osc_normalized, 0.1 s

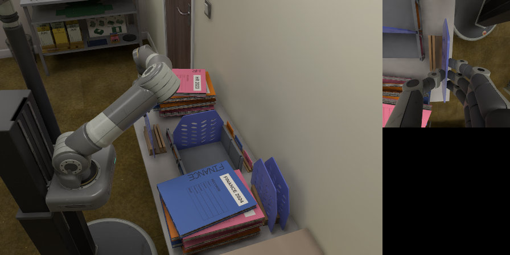R 266 439 226, -7 -1 -100, -97 -23 7, 0, tips 0 -13 175, 30 9 178, 0 9 178, -30 9 178. Base. Camera 413 -758 1181, 5 74 -67, 100 -5 1

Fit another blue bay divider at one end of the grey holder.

[0.010, 0.000, 0.105, -0.012, 0.004, -0.038, 1.00, 0.000, 0.000, 0.000, 0.000, 0.000, 0.000, 0.000, 0.000, 0.000, 0.000, 0.000, 0.000, 0.000, 0.000, 0.000]
